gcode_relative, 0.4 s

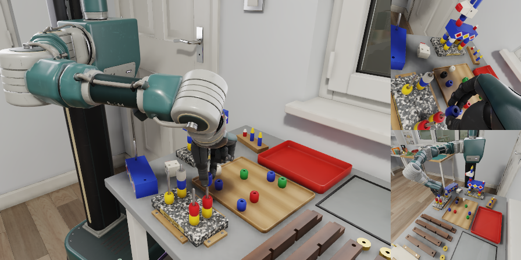R 598 -203 124, 1 1 -100, -36 93 0, 13, tips 15 33 124, 24 61 125, 6 61 125, -10 42 56, -22 42 51. Camera 876 -627 457, -53 74 -41, 82 58 -1

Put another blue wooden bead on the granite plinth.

G91 G1 X-0.1 Y-0.1 Z-30.6 A0.0 B0.0 C0.0 S14.1
M100 (thumb) -0.9 -12.0 3.4
M100 (index) 1.2 6.7 1.7
M100 (middle) 0.3 7.5 3.0
